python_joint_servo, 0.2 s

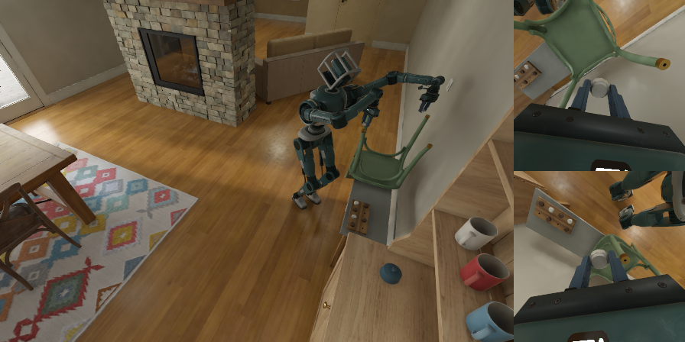R joints 109 13 -74 99 -68 106 -165, 348 10 1175, 0 0 -100, -98 22 0, 33. L joints 139 59 -131 66 -70 102 164, 464 504 1173, 0 1 -100, 29 96 1, 33. Torso joints 414. Base. Camera 1075 -1358 2033, -60 41 -69, 56 83 0
right.servo_j([1.897, 0.220, -1.289, 1.725, -1.191, 1.849, -2.886])
right.gripper.move(0.033)
left.servo_j([2.434, 1.032, -2.292, 1.160, -1.229, 1.785, 2.857])
left.gripper.move(0.033)
torso.move(0.414)
base.move(0.000, 0.000, 0.000)

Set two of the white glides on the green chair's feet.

right.servo_j([1.897, 0.221, -1.289, 1.726, -1.191, 1.849, -2.887])
right.gripper.move(0.022)
left.servo_j([2.434, 1.031, -2.292, 1.161, -1.229, 1.785, 2.859])
left.gripper.move(0.022)
base.move(-0.009, 0.028, -0.015)
